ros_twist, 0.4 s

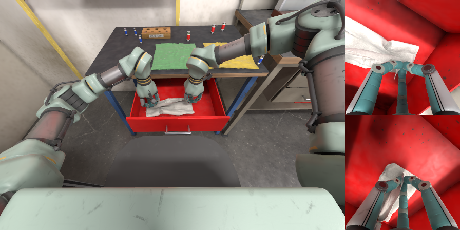R 526 -109 713, 15 0 -99, -99 -9 -15, 0, tips 0 -6 148, 8 6 149, -6 6 148. L 498 104 709, -1 0 -100, -83 56 1, 1, tips 0 8 144, 8 -2 143, -8 -6 145. Base. Head 0 55. Camera 98 -17 1188, 57 1 -82, 0 -100 -1

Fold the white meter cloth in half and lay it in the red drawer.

right_twist: {linear: {x: 0.043, y: 0.007, z: -0.037}, angular: {x: 0.00, y: -0.13, z: 0.02}}
right_gripper: {position: 0.017}
right_thumb: {thumb_x: 0.000, thumb_y: 0.000, thumb_z: 0.000}
right_index: {index_x: 0.000, index_y: 0.000, index_z: 0.000}
right_middle: {middle_x: 0.000, middle_y: 0.000, middle_z: 0.000}
left_twist: {linear: {x: 0.033, y: 0.004, z: -0.032}, angular: {x: 0.00, y: 0.00, z: 0.00}}
left_gripper: {position: 0.000}
left_thumb: {thumb_x: 0.000, thumb_y: 0.000, thumb_z: 0.000}
left_index: {index_x: 0.000, index_y: 0.000, index_z: 0.000}
left_middle: {middle_x: 0.000, middle_y: 0.000, middle_z: 0.000}
cmd_vel: {linear: {x: 0.000, y: 0.000}, angular: {z: 0.000}}
head: {pan: 0.00, tilt: 0.00}
